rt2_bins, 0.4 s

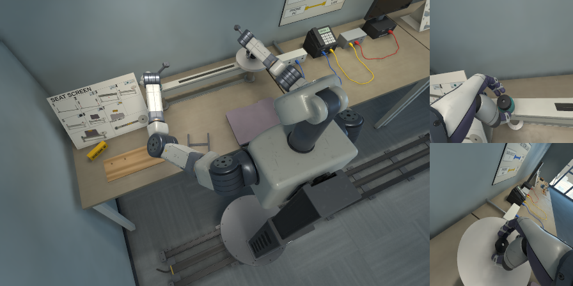R 790 -287 972, 21 1 -98, 18 -98 3, 44, tips 15 18 124, 23 76 125, 6 76 125, -10 41 65, -22 39 59. L 785 289 970, 18 -29 -94, -91 -40 -5, 44, tips 14 -17 124, 24 -77 125, 6 -76 125, -10 -41 66, -21 -40 59. Base. Camera -175 377 1962, 45 -20 -87, -40 -92 1

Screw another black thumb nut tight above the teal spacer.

0 128 127 127 128 128 128 138 128 128 128 128 128 128 128 128 128 128 128 128 129 128 129 128 128 128 128 128 128 136 128 128 128 128 128 128 128 128 128 128 128 128 128 128 128 128 128 128
